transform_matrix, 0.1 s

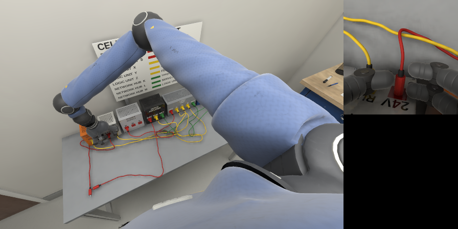R 682 114 47, 6 -16 -99, -5 99 -16, 16, tips 0 -20 159, 15 19 160, -15 18 160. Base. Head -26 52. Camera 126 -35 832, 56 -27 -79, -44 -90 0
matrix: -0.997 -0.046 0.059 0.682 -0.054 0.986 -0.155 0.114 -0.051 -0.158 -0.986 0.047; gripper: 0.016; thumb: 0.000 -0.020 0.159; index: 0.015 0.019 0.160; middle: -0.015 0.018 0.160
base: 0.000 0.000 0.000
head: -0.451 0.899

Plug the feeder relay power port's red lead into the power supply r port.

matrix: -0.997 -0.048 0.058 0.682 -0.056 0.986 -0.156 0.114 -0.049 -0.159 -0.986 0.048; thumb: 0.000 -0.021 0.159; index: 0.015 0.018 0.160; middle: -0.015 0.019 0.160
head: -0.452 0.899
